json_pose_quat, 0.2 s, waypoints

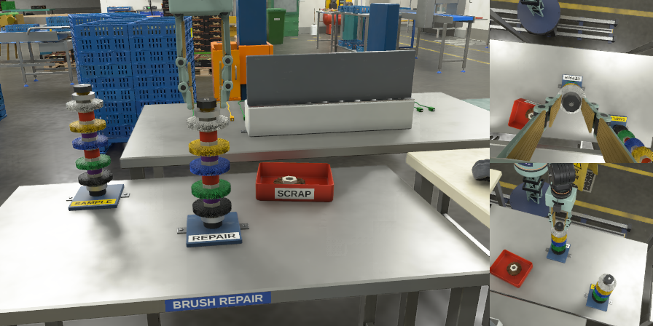R 777 442 311, 0 0 -100, 5 100 0, 54. Camera -149 468 505, 93 -10 -35, -12 -99 -2
{"arm": {"position": [0.777, 0.442, 0.311], "rotation": [0.000, -0.027, -1.000, 0.001], "gripper": 0.054}}

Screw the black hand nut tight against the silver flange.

{"arm": {"position": [0.777, 0.442, 0.312], "rotation": [0.000, -0.029, -1.000, 0.001], "gripper": 0.013}}
